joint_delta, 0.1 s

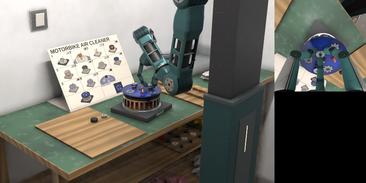R joints 12 2 128 -40 -108 -131, 355 -126 926, 0 0 -100, -15 99 0, 23, tips 0 -19 152, 17 10 153, -18 10 152. Torso joints 723. Base. Camera -730 1197 1541, 62 -70 -36, -75 -66 0

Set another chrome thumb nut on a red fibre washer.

R493509511499488481504t500497500i501501500m498501500
